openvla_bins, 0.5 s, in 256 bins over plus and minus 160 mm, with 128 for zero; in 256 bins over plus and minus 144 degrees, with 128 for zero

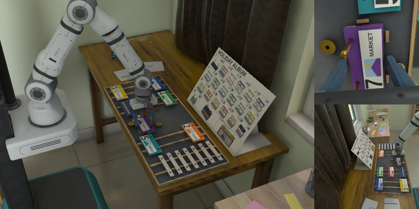R -59 74 1692, -1 80 60, -92 23 -32, 65. Camera 1112, 1 -80 -60

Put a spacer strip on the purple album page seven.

129 104 106 128 128 128 150
